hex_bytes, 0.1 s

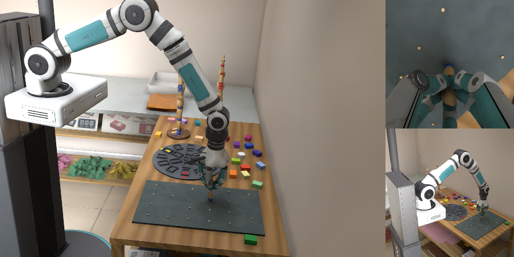R 113 714 1103, 0 100 -1, 38 1 92, 8, tips 0 -12 146, 11 -4 146, 7 10 147, -7 9 146, -11 -3 145. Base. Camera 790, 3 41 91, 100 -6 0

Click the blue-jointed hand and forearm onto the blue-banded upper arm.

80180381D800800800FFF800800800800800800800800800800800800800800800800800800
